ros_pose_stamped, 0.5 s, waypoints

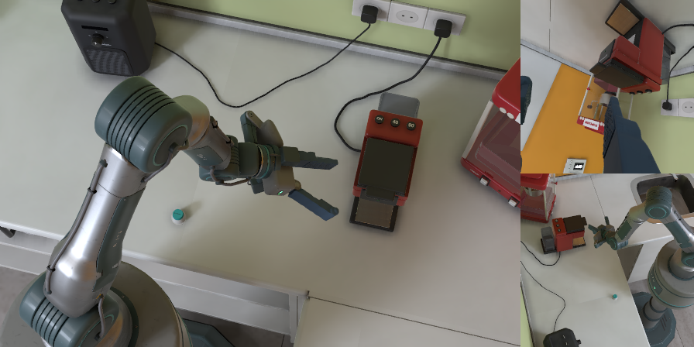R 449 -359 326, 32 -78 -54, 93 37 1, 90. Camera -156 -433 1931, 33 12 -94, 24 -97 -4
pose: {position: {x: 0.4486, y: -0.3594, z: 0.3264}, orientation: {x: 0.492, y: 0.726, z: -0.267, w: 0.400}}
gripper: {position: 0.0900}

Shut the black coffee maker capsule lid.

pose: {position: {x: 0.4489, y: -0.3581, z: 0.3279}, orientation: {x: 0.492, y: 0.726, z: -0.267, w: 0.400}}
